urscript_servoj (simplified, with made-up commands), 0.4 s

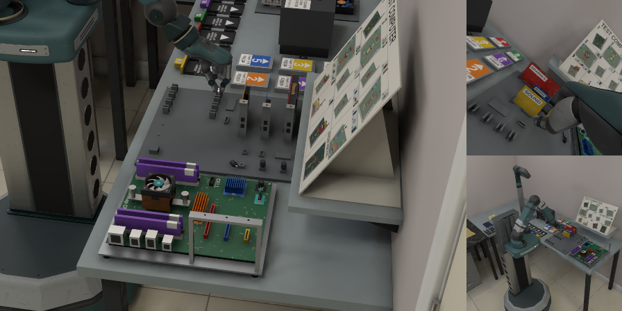R joints -86 34 120 -18 0, 79 542 100, 1 11 -99, 6 99 11, 0, tips 15 39 124, 16 53 125, 7 45 64. Torso joints 624. Base. Camera 1580 783 1040, -79 -11 -60, -15 99 2
servoj([-1.5052, 0.5974, 2.1019, -0.3095, -0.0013])
rq_move(255)
set_thumb([0.015, 0.039, 0.124])
set_index([0.016, 0.053, 0.125])
set_middle([0.007, 0.045, 0.064])
set_torso([0.624])
set_base([0.000, 0.000, 0.0000])

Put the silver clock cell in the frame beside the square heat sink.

rq_move(254)
set_thumb([0.016, 0.047, 0.122])
set_index([0.018, 0.045, 0.123])
set_middle([0.007, 0.045, 0.063])
set_base([0.106, 0.000, -0.0001])
